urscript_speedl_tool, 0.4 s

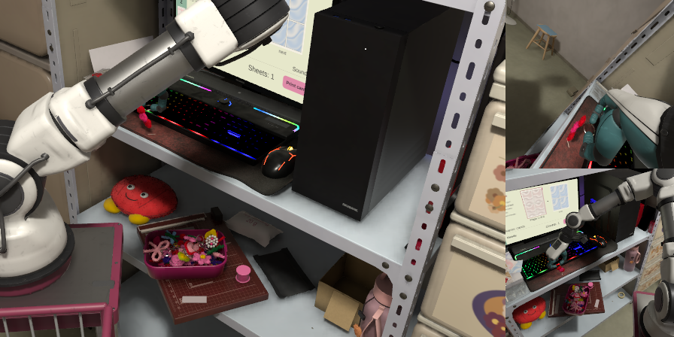R -198 615 1190, 4 100 8, -85 -1 53, 9, tips 18 30 107, 18 63 108, 6 44 64, -10 42 58. Camera 1518, 4 54 84, 100 -7 0

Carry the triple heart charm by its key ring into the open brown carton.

speedl(in_tool([0.116, -0.052, 0.006, -0.32, -0.56, 0.00]), a=5)
rq_move(255)
set_thumb([0.000, 0.000, 0.000])
set_index([0.000, 0.000, 0.000])
set_middle([0.000, 0.000, 0.000])
set_ring([0.000, 0.000, 0.000])
